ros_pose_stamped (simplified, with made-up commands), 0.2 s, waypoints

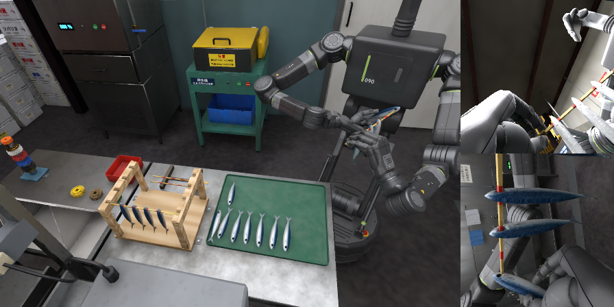R 241 42 291, -77 55 32, 23 71 -67, 8, tips 17 31 124, 15 62 125, 7 45 63, -10 43 56, -22 42 51. L 455 23 330, -40 -90 -17, 20 9 -97, 0, tips 16 -39 124, 22 -54 125, 4 -51 125, -12 -48 121, -28 -49 109. Base. Camera 1167 105 876, -57 -46 -68, -58 81 -7
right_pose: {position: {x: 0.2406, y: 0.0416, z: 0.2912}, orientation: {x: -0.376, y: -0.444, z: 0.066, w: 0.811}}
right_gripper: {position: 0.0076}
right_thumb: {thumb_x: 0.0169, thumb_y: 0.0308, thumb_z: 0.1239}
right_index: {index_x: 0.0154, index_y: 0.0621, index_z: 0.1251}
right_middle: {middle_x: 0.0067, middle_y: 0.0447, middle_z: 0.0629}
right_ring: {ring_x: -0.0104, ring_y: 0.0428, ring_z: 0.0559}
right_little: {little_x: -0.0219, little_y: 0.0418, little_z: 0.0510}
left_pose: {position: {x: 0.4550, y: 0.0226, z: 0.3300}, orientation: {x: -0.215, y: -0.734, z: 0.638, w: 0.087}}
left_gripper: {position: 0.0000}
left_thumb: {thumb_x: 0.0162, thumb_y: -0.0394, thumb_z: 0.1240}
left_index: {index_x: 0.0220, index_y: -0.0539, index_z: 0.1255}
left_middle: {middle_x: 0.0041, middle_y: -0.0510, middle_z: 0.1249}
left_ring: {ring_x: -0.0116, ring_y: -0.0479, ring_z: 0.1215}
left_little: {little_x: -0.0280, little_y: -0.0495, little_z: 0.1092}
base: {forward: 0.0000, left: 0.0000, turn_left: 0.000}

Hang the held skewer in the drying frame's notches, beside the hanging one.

right_pose: {position: {x: 0.2368, y: 0.0428, z: 0.2914}, orientation: {x: -0.376, y: -0.444, z: 0.066, w: 0.811}}
right_gripper: {position: 0.0000}
right_thumb: {thumb_x: 0.0165, thumb_y: 0.0399, thumb_z: 0.1216}
right_index: {index_x: 0.0170, index_y: 0.0527, index_z: 0.1223}
right_ring: {ring_x: -0.0102, ring_y: 0.0425, ring_z: 0.0560}
right_little: {little_x: -0.0212, little_y: 0.0410, little_z: 0.0516}
left_pose: {position: {x: 0.4550, y: 0.0226, z: 0.3301}, orientation: {x: -0.214, y: -0.734, z: 0.638, w: 0.088}}
left_thumb: {thumb_x: 0.0167, thumb_y: -0.0604, thumb_z: 0.1155}
left_index: {index_x: 0.0203, index_y: -0.0436, index_z: 0.1210}
left_middle: {middle_x: 0.0046, middle_y: -0.0453, middle_z: 0.1220}
left_ring: {ring_x: -0.0110, ring_y: -0.0437, ring_z: 0.1194}
left_little: {little_x: -0.0280, little_y: -0.0494, little_z: 0.1092}
base: {forward: 0.0000, left: -0.0001, turn_left: 0.000}
